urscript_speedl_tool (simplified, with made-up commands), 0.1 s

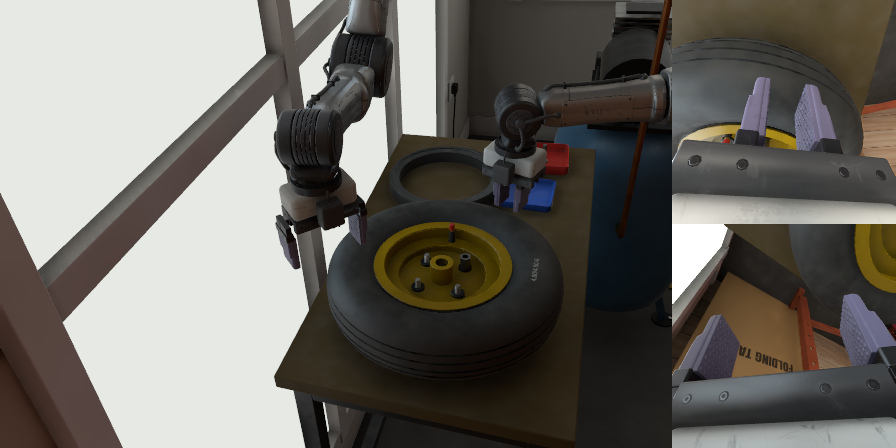R -72 572 741, 0 100 0, 90 0 43, 94. L 252 686 978, 0 100 0, 77 0 -64, 26. Camera 837, -6 59 81, 100 10 0

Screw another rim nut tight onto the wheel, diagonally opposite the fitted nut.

right: speedl(in_tool([0.000, 0.000, 0.000, 0.00, 0.00, 0.00]), a=5)
right: rq_move(1)
left: speedl(in_tool([0.185, 0.066, 0.151, 0.01, -0.05, 0.53]), a=5)
left: rq_move(184)
